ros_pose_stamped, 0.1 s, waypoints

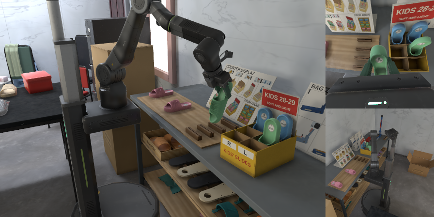R 413 -511 269, 51 16 -85, 17 -98 -8, 41. Base. Camera -258 -1415 621, 37 86 -35, 91 -41 -4
pose: {position: {x: 0.4131, y: -0.5109, z: 0.2690}, orientation: {x: -0.958, y: -0.073, z: -0.271, w: 0.061}}
gripper: {position: 0.0409}
base: {forward: 0.0000, left: 0.0000, turn_left: 0.000}

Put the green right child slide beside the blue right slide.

pose: {position: {x: 0.3957, y: -0.5476, z: 0.2649}, orientation: {x: -0.955, y: -0.076, z: -0.285, w: 0.034}}
gripper: {position: 0.0373}
base: {forward: -0.0001, left: 0.0000, turn_left: 0.000}
